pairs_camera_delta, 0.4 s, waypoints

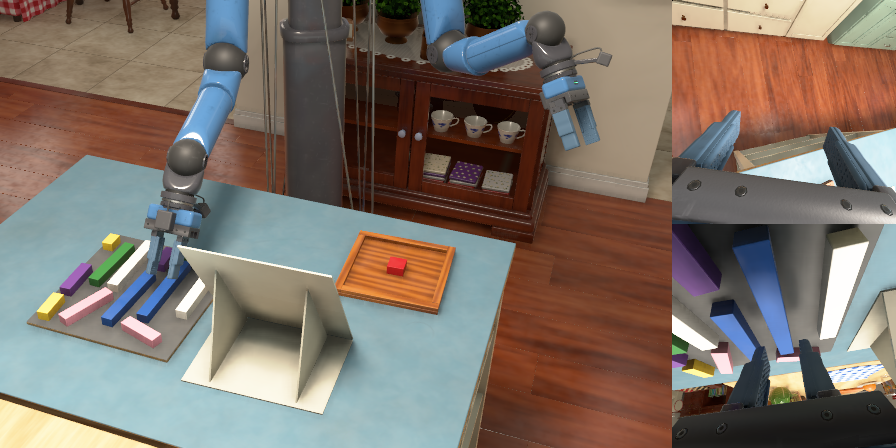R -335 90 1561, -21 98 -3, 95 19 -25, 35. L 474 -162 1558, 31 95 -2, -61 18 -77, 94. Base. Camera 1031, 2 -83 -56

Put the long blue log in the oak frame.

R: position x=-2 y=+25 z=+17 | L: position x=-1 y=+0 z=+0 | base forward=+0 left=+0 turn_left=+0.0
